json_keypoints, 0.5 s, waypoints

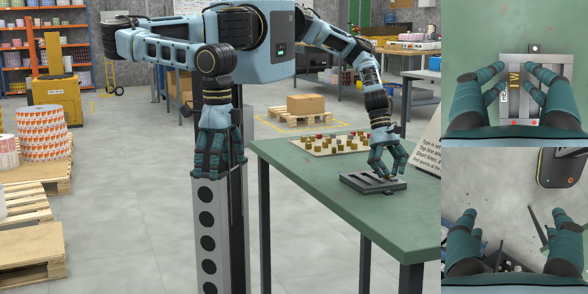R 151 -482 1070, 0 0 -100, 0 100 0, 112, tips 19 -66 131, 19 66 131, -19 66 131, -19 -66 131. L 412 105 909, 28 -31 -91, -74 -68 0, 29, tips 19 23 131, 19 -23 131, -19 -22 131, -19 22 131. Base. Camera 627 -1361 1369, -46 85 -25, 88 46 -4
{"right": {"points": [151.4, -481.7, 1190.5, 151.1, -547.6, 1070.5, 151.1, -415.9, 1070.5], "thumb": [18.6, -65.9, 131.1], "index": [18.6, 65.8, 131.2], "middle": [-18.6, 65.7, 131.2], "ring": [-18.6, -65.8, 131.2]}, "left": {"points": [377.8, 143.1, 1017.4, 393.5, 88.9, 908.7, 429.7, 122.0, 908.5], "thumb": [18.6, 22.5, 131.3], "index": [18.6, -22.7, 131.2], "middle": [-18.6, -22.2, 130.7], "ring": [-18.6, 22.3, 131.0]}, "base": [0.0, 0.0, 0.000]}

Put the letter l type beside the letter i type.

{"right": {"points": [151.4, -481.8, 1190.4, 151.2, -547.7, 1070.4, 151.3, -416.0, 1070.3], "thumb": [18.6, -65.8, 131.2], "index": [18.6, 65.7, 131.2], "ring": [-18.6, -65.7, 131.2]}, "left": {"points": [342.1, 183.7, 1058.7, 349.5, 127.7, 950.0, 390.5, 155.5, 949.7], "thumb": [18.6, 23.0, 131.2], "index": [18.6, -22.9, 131.1], "middle": [-18.6, -21.8, 130.5], "ring": [-18.6, 22.7, 131.1]}, "base": [-0.1, -0.1, 0.000]}
